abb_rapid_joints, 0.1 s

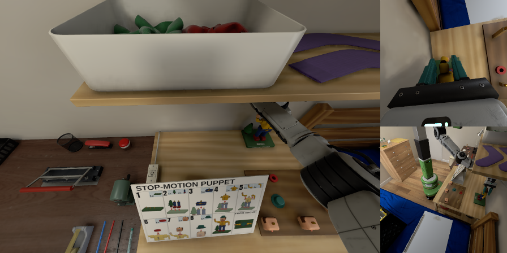R joints 12 65 -75 42 27 -85 -80, 1051 -68 186, 24 -52 -82, -92 -40 -1, 38. Torso joints 555. Base. Head 20 53. Camera 512 220 668, 57 21 -80, 34 -94 0
MoveAbsJ [12.0,64.6,-75.3,41.9,27.4,-84.7,-79.6], vmax, fine, tool0;
g_MoveTo 38.4;
Set_torso [555.0];
Set_base [0.0,0.0,0.0];
Set_head [19.8,52.8];

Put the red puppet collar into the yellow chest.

MoveAbsJ [12.4,64.8,-75.0,43.1,27.2,-85.7,-79.5], vmax, fine, tool0;
Set_head [19.7,52.7];
